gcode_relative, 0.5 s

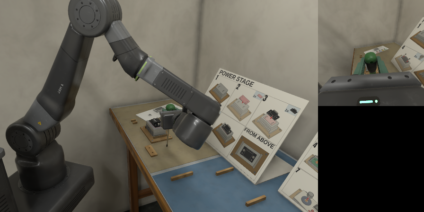R 281 -391 175, 85 49 -19, 50 -87 1, 33. Camera -439 -570 518, 88 27 -40, 30 -95 1

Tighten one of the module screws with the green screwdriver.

G91 G1 X2.0 Y1.1 Z-2.8 A-12.7 B21.2 C-2.4 S30.1
